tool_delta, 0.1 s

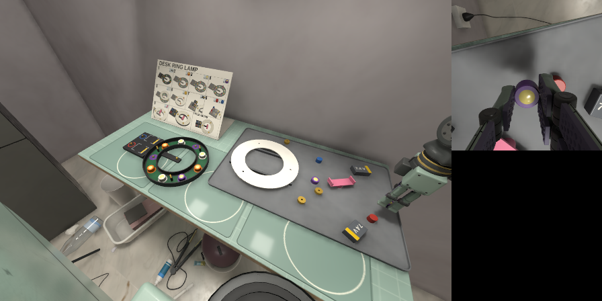R 478 444 267, 0 100 0, -65 1 -76, 24. Base. Head 28 43. Camera 520, 0 68 73, 100 0 0

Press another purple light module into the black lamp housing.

R447523491500500494490
